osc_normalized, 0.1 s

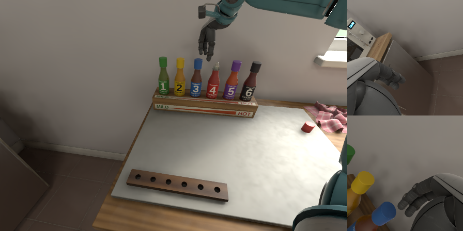R 598 -484 270, 5 -2 -100, 89 -44 6, 44, tips 15 18 125, 24 77 125, 6 76 126. L 403 398 322, 0 0 -100, -100 0 0, 96, tips 15 12 123, 21 -106 124, 4 -106 125. Base. Head -36 39. Camera 194 -49 446, 63 -45 -63, -58 -81 0

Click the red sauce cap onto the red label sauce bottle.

[-0.143, -0.040, -0.016, -0.002, -0.002, -0.051, 0.09, 0.000, 0.000, 0.000, 0.000, 0.000, 0.000, 0.000, 0.000, 0.000, 0.000, 0.000, 0.000, 0.000, 0.000, 0.000, -1.00, 0.000, 0.000, 0.000, 0.000, 0.000, 0.000, 0.000, 0.000, 0.000, 0.000, 0.000, 0.000, 0.000, 0.000]
